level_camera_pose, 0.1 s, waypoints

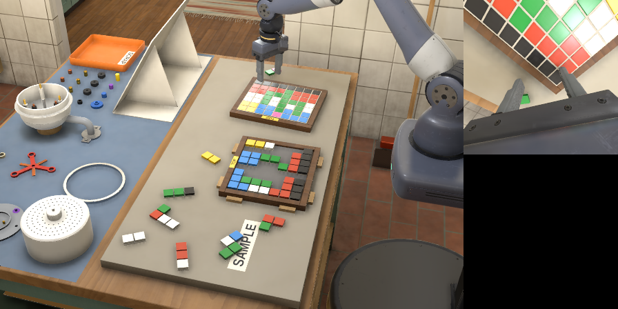R 118 963 1684, 0 100 -1, -77 0 -64, 63. Base. Camera 1035, 0 61 80, 100 0 0
R530741671500600499423500436063 B500500500

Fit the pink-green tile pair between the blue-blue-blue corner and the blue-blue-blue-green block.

R531741678500600500425500434063
